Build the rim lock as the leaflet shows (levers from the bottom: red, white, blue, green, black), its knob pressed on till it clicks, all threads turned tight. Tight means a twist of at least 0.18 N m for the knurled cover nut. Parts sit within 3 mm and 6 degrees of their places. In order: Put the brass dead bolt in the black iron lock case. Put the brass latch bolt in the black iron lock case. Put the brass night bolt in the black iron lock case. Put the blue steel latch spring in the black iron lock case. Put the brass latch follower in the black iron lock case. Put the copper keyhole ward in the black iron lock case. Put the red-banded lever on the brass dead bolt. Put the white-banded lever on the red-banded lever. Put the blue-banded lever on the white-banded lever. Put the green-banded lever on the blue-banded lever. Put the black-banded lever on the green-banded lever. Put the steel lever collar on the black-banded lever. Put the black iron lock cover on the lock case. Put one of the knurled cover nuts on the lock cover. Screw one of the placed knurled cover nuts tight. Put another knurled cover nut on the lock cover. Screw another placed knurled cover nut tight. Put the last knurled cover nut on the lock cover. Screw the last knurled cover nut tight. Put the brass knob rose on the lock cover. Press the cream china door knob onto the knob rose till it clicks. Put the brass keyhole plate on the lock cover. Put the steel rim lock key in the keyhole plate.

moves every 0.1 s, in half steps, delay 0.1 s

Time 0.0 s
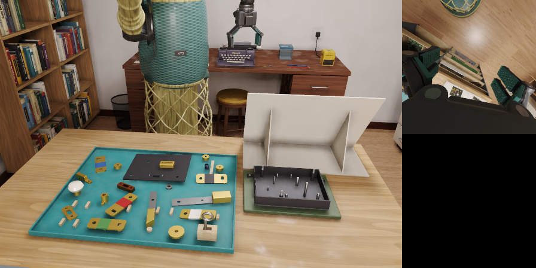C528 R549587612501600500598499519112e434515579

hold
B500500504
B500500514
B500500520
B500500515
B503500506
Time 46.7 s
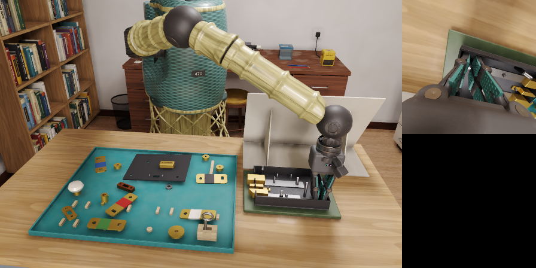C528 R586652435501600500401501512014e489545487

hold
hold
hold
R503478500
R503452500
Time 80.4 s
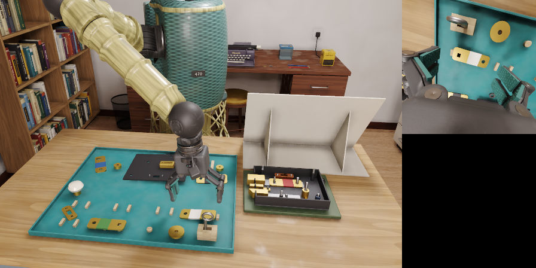C528 R498645422511599498402511519112e410526486

R501554502
R500544500
R498532501
R501516502
R501504502
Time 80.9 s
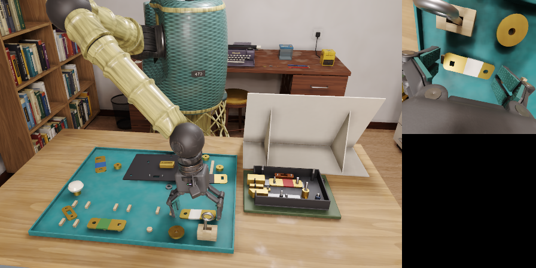C528 R498658422511599498403511519112e412533482

hold
R500498500500500500473
R500500500
hold
hold
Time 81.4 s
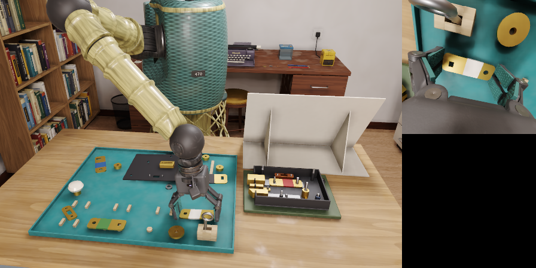C528 R498659422511599498403511519101e412533482

hold
hold
R501482502
R501460502
R500430500
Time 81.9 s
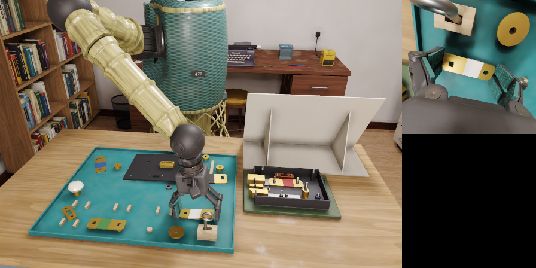C528 R498658422511599498402511519101e412532482

R503410500500498500500
R508416504500490500500
R515436506501482502500
R520464507501474502500e508488504
R526484511501466502500e512502496
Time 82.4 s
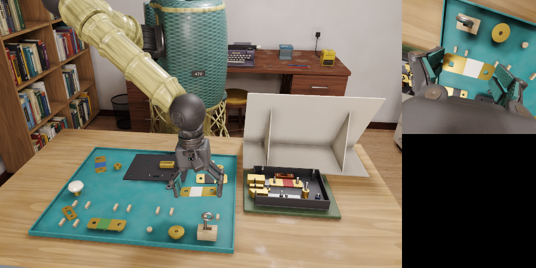C528 R500638423511599498401512512101e408524487

R530496513500462503500
R528500514500464503500
R528500514500464500500
R528500514500464500500
R528500514500464500500
